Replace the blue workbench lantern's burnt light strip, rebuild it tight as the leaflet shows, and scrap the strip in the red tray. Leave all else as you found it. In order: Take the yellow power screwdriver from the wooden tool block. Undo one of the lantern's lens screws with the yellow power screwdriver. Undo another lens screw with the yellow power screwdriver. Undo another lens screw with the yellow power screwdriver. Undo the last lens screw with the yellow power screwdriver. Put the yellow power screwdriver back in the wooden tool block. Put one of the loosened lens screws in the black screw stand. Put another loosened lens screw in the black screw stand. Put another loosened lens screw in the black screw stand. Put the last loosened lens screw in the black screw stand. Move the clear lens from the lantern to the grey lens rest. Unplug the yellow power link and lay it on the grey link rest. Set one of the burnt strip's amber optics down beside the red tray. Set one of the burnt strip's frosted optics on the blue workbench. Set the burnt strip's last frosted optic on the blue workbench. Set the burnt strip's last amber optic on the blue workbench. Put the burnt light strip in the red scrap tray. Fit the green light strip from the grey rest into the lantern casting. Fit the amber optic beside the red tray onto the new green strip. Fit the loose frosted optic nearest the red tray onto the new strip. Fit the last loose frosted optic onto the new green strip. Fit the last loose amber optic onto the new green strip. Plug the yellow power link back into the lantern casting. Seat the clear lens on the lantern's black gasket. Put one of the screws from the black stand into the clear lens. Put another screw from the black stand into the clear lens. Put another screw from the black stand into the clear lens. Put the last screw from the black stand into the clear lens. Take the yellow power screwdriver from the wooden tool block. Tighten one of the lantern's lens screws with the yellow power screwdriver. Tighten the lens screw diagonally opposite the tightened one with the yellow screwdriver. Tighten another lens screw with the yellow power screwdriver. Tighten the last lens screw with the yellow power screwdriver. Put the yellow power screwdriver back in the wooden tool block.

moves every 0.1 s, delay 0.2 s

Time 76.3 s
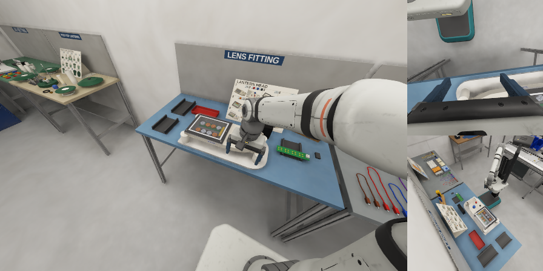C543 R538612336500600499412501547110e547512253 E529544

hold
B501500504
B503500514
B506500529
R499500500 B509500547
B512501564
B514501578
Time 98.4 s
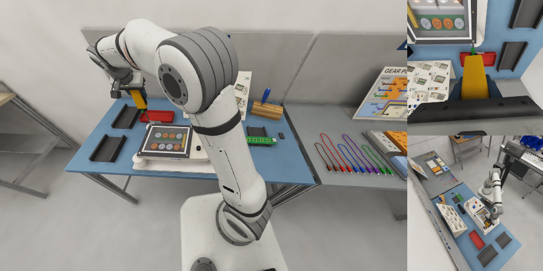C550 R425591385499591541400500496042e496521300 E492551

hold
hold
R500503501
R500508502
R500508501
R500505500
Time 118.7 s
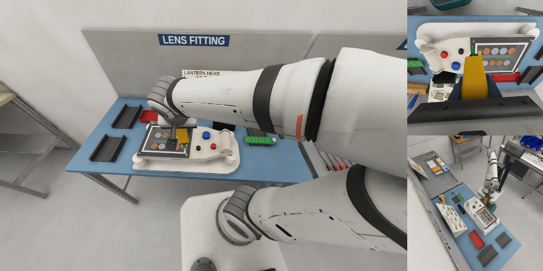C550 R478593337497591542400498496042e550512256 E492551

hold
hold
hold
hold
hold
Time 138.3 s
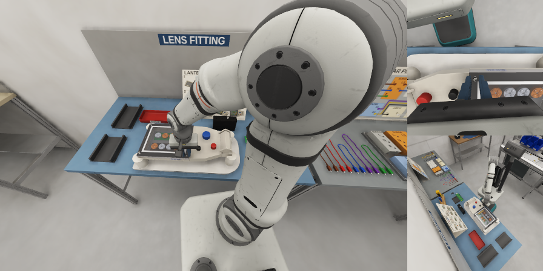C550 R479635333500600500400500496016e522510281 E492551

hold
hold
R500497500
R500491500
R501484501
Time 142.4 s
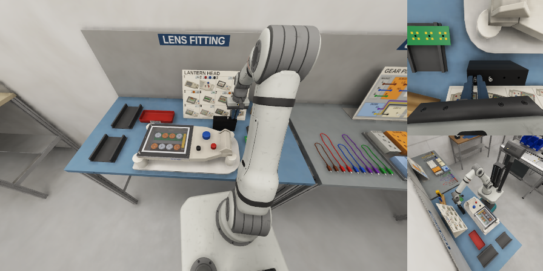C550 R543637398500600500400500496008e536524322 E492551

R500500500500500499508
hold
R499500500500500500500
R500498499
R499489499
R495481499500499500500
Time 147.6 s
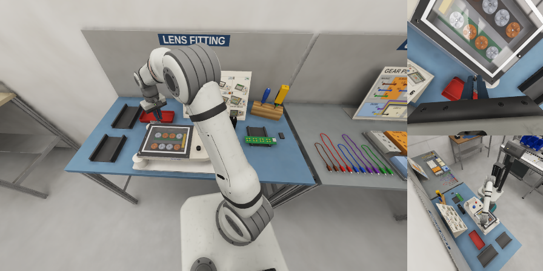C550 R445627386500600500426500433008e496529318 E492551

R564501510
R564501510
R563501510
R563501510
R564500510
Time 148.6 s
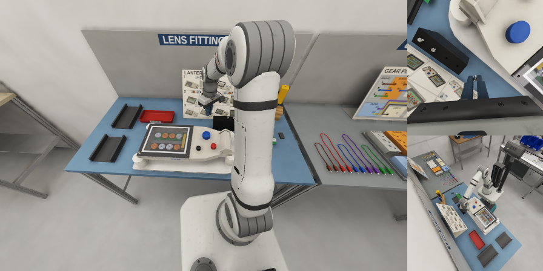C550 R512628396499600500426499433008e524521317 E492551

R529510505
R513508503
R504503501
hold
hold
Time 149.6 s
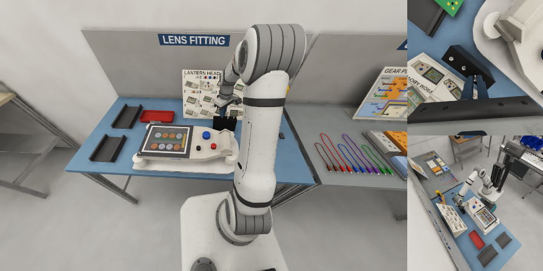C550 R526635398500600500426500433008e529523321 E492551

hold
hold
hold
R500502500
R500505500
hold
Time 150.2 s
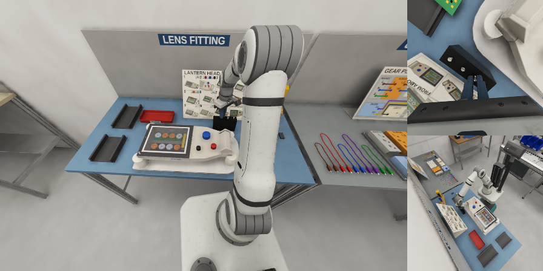C550 R526636399500600500426500433008e529524322 E492551

hold
hold
R500500500500500500514
R500500500500500500508
hold
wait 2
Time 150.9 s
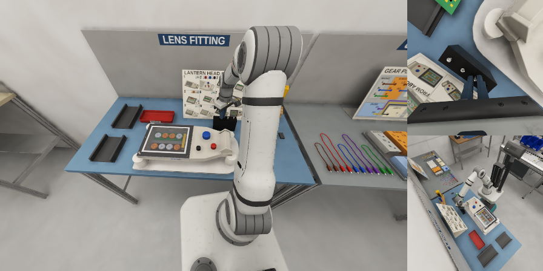C550 R526637399500600500426500433014e529524323 E492551

hold
R500494499
R499484499
R489476493
R472474483
R458476475
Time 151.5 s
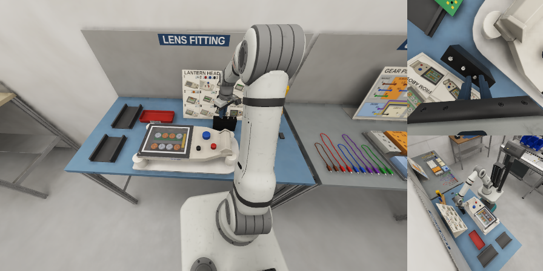C550 R525632398500600500426500433016e528522319 E492551

R452478471
R450483469
R448489468
R446496467
R446501467
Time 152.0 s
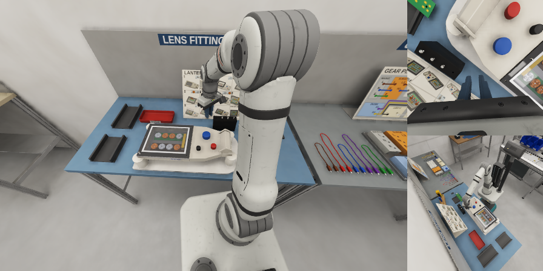C550 R500622383500600500426501433016e522516305 E492551

R446503468
R446504468
R446504468
R446504467
R446504467
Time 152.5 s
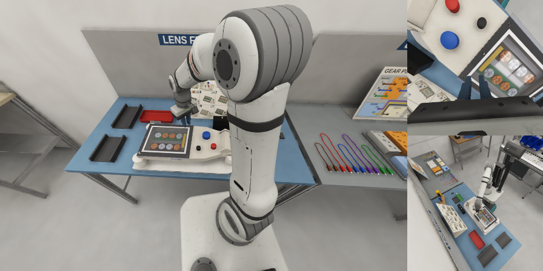C550 R472623366501600500426501433016e514515298 E492551

R446504468
R446504468
R445503468
R446504468
R446504468
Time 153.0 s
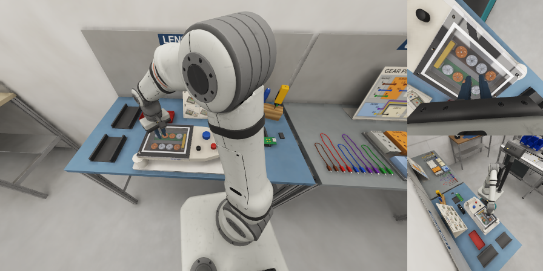C550 R444624349501600501426501433016e503517295 E492551

R454506473
R467509481
R482510489
R492506496
R498501499
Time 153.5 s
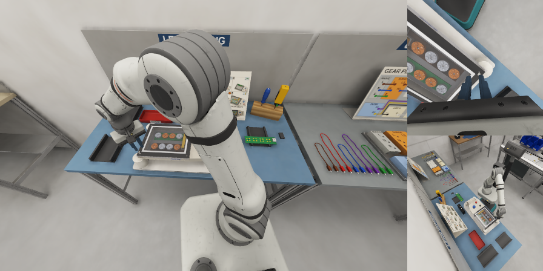C550 R424628337501600501426501433016e492521295 E492551

hold
hold
R499508500
R498515500
R498516500
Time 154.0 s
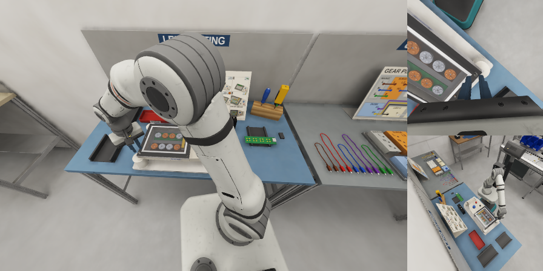C550 R423629337500600500426500433016e491521295 E492551

R500512500
R501507500
R500503500
hold
hold
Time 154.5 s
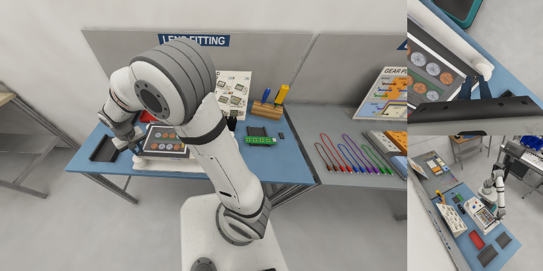C550 R423635336500600500426500433016e488523296 E492551

R500499500500500500484
hold
hold
hold
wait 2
R500499500
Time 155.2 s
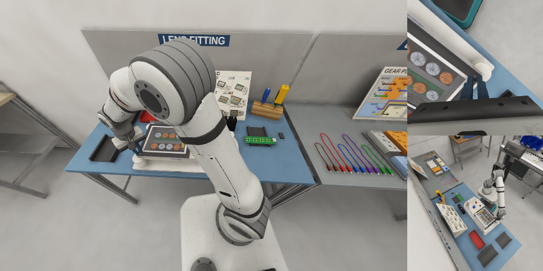C550 R422635336500600500426500433008e488523296 E492551

R500495500
R501489500
R505482502
R511480507
R527487518
R543496528
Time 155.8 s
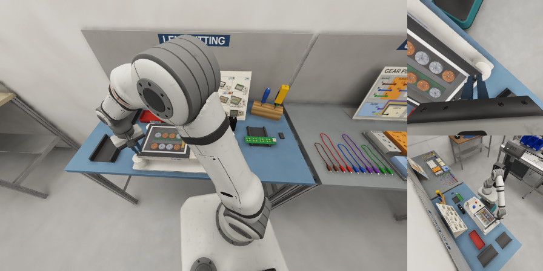C550 R424629337500600500426500433008e492521295 E492551

R552500534
R553501535
R553501535
R554501535
R554501535
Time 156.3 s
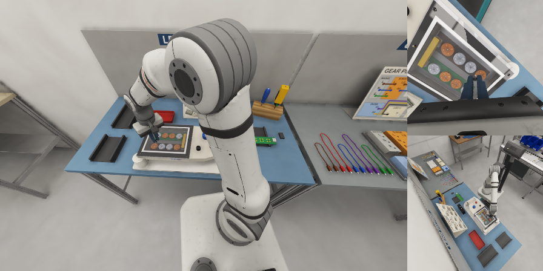C550 R447628353500600500426499433008e504517298 E492551

R554501535
R553501535
R554501535
R554500535
R554500536
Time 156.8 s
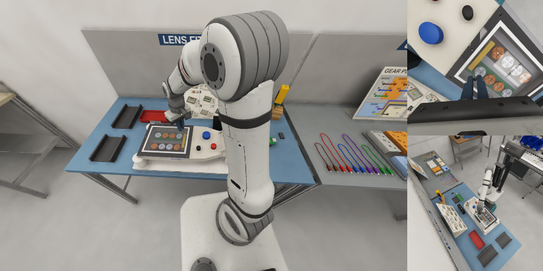C550 R475628371499600499426499433008e514517304 E492551

R553501536
R553502535
R553501535
R551501533
R539506526
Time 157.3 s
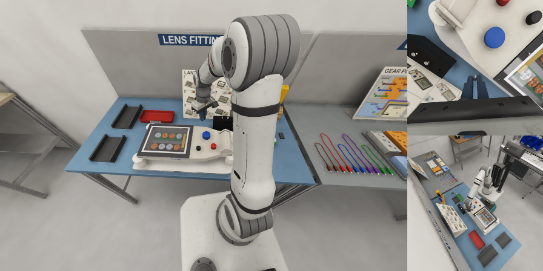C550 R503629389499600499426499433008e522520314 E492551

R524511517
R511509508
hold
hold
hold
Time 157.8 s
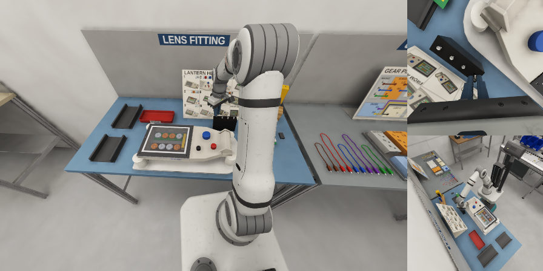C550 R518632399500600500426500433008e526523320 E492551

R499505501
R499510501
R499511500
R500508500
R500504500
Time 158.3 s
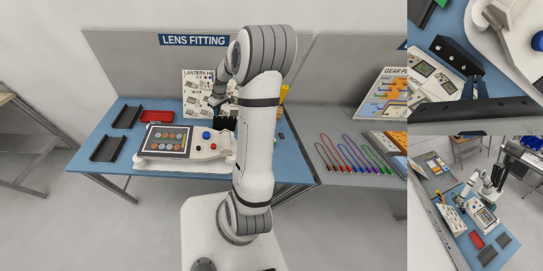C550 R518635399500600499426500433008e526524322 E492551

hold
hold
hold
R500502500
R500505500
hold
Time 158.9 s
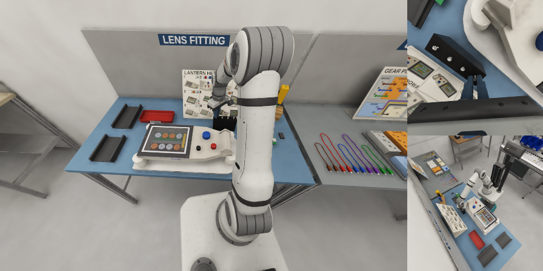C550 R518636399500600500426500433008e525524323 E492551

hold
hold
R500501500500500500514
R500501500500500500508
hold
hold
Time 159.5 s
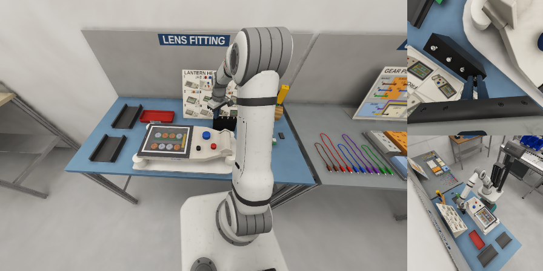C550 R518637399500600500426500433008e525525323 E492551

hold
hold
R500493499
R499483498501500500500
R491476490505498498500
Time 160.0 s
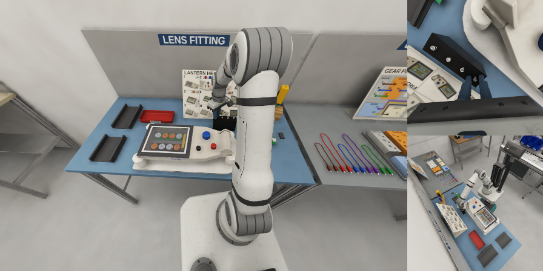C550 R518638399500600500426500433016e525524323 E492551

R479475475510494495500
R469475463514490493500
R465474459516489492500
R464475458516489492500
R463477458516489492500
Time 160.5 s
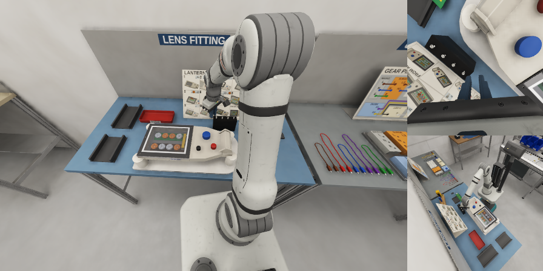C550 R508625388507598516434516427016e523514300 E492551

R463479457517489492500
R462483457517488492500
R461488456517488492500
R460493456517488492500
R459498456518488492500
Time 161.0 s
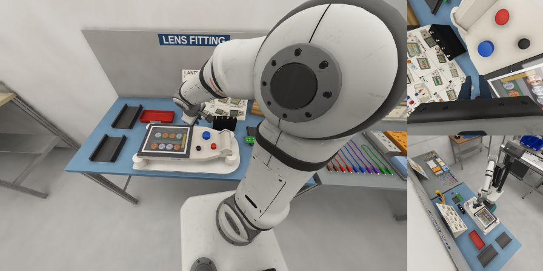C550 R488614366514586548455549425016e527510275 E492551

R459503456518489491500
R459508456517489491500
R459511456517488491500
R459512456517488492500
R460513456517489492500
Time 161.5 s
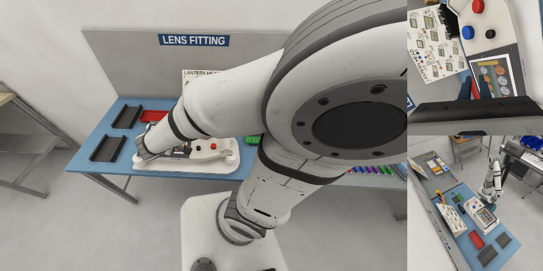C550 R466615342512563576480577439016e518510275 E492551

R467516465514491493500
R479521478508495495500
R491519491503498498500
R497511498501499499500
R500503500
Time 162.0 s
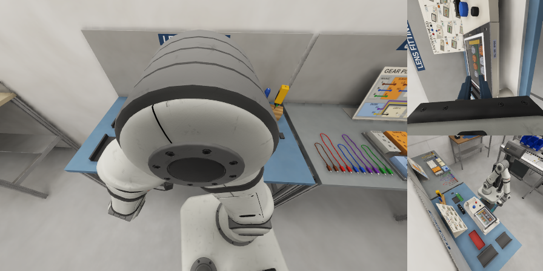C550 R450623324505543590498590457016e493517271 E492551

hold
hold
R500504502505500500496
R500509503511500499500
R499517504518501498500
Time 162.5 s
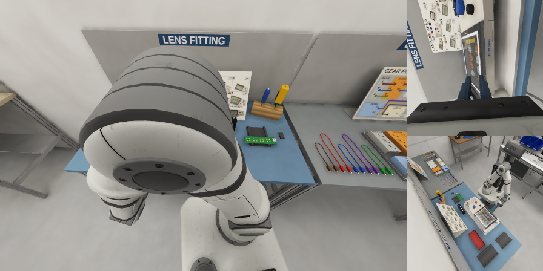C550 R450625324504540592498592460016e490518270 E492551

R500520505523501499500
R499520505523500499500
R500517505519499499500
R501511507512499499500
R501506510506500500500
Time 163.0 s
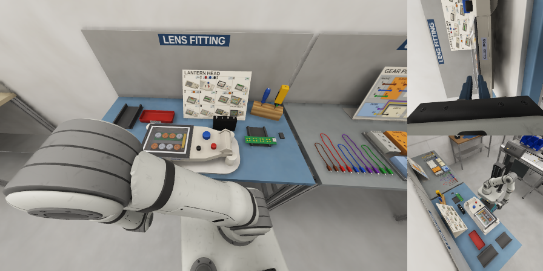C550 R450634327505505600500600495012e461538268 E492551

R501502511
R501500509
R501499505
R500500502
hold
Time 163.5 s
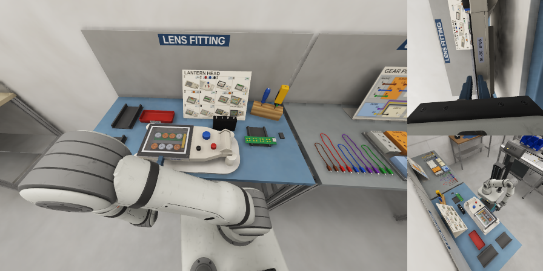C550 R450636331505500600500600500012e457543272 E492551

R500500500
hold
R500497500499500500500
R500494500498500500500
R501492500497500500500
R500493500497500500500
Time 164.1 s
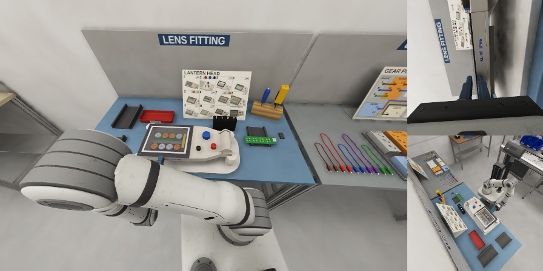C550 R450635331505501600500600499012e458541272 E492551

R500494501497500500500
R500494502498500500500
R501496505
R501499507
R500500509
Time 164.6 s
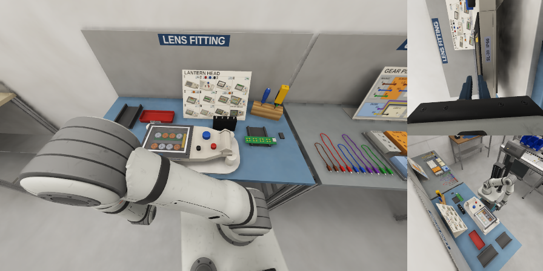C550 R450632332505506600500600494012e463536273 E492551

R500500508
R500500505
hold
hold
hold
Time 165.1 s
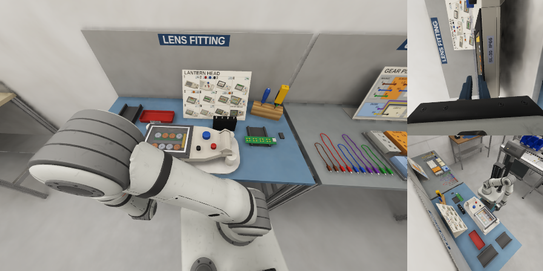C550 R450632335505506600500600494012e463536275 E492551

R501500501500500500488
hold
hold
R500499500
hold
hold
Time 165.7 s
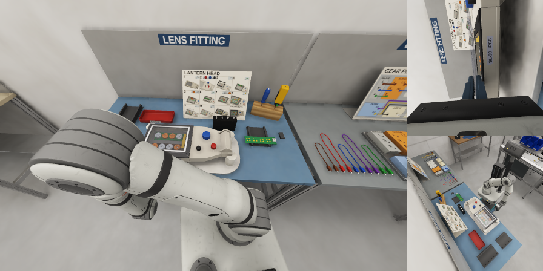C550 R451632335505506600500600494003e463536275 E492551

R500497500
R500494500
R500489500
R500485500503500500500
R490483500505500500500
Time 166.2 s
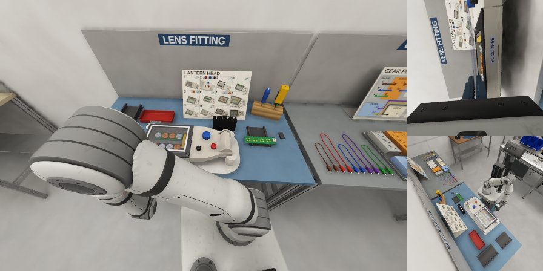C550 R450630335505507600500600493003e465534275 E492551

R473486500505500500500
R455491500
R444497500502500500500
R439501500
R438502500
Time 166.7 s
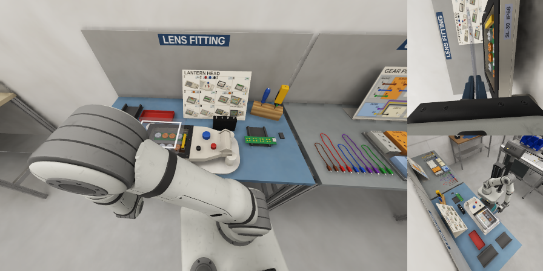C550 R434625335506502600500600498003e463536274 E492551

R438502500
R438502500
R437502501502499500500
R438502501
R439507500
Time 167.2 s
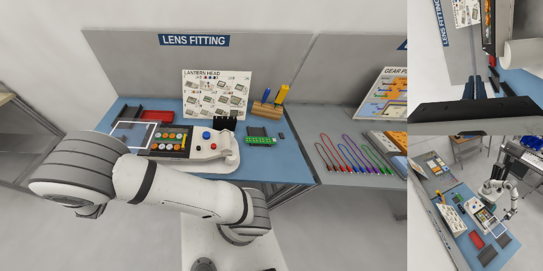C550 R401626335506501600500600499003e452549274 E492551

R440514500
R444523500
R449531501
R461533500
R477531500
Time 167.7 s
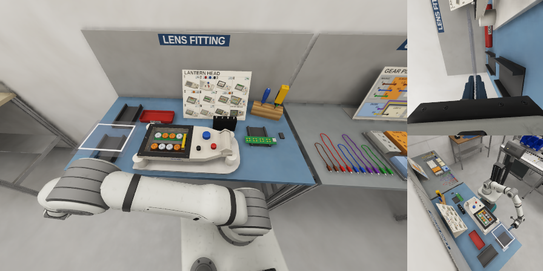C550 R371636336506501600500600499003e438573274 E492551

R491521500
R498510500
hold
R500499500502500500500
hold
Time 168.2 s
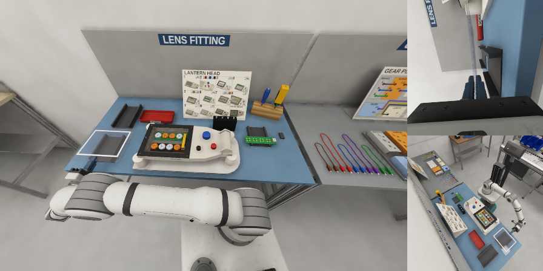C550 R365645336505501600500600499003e434585274 E492551

hold
R498505500
R497511500
R496515500
R498512501
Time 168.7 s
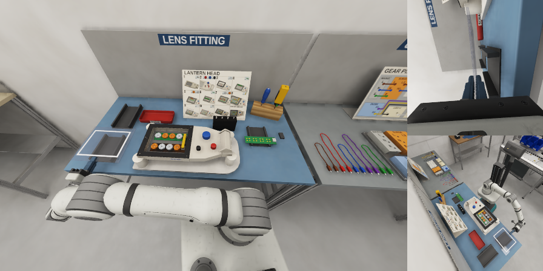C550 R364648336505500600500600500003e433588274 E492551

R499509500
R500506500
hold
R500500500
hold
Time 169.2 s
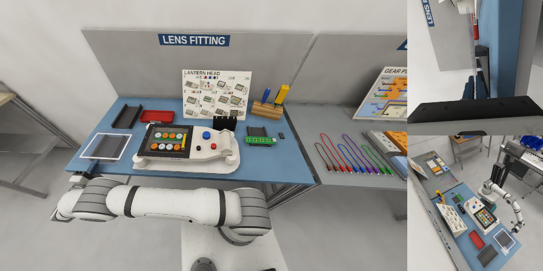C550 R364653336505500600500600500003e432592274 E492551

hold
R501500500500500500514
R501500500500500500512
hold
R500499500
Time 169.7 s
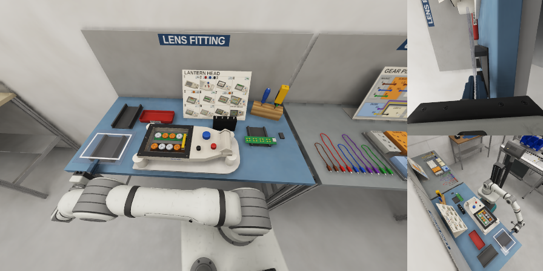C550 R364653336505500600500600500004e432592274 E492551

hold
R500500500
R500500499
R500500494
R499500488
R499498485
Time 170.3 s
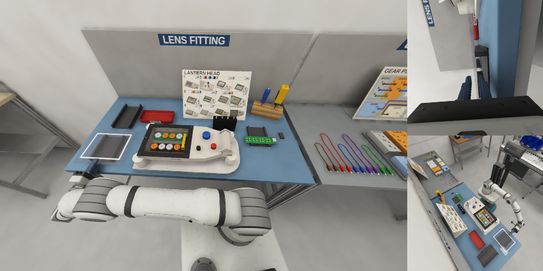C550 R364653335505500600500600500015e432593274 E492551

R500495486
R500484489
R500473493
R500470496500500500500
R501477499
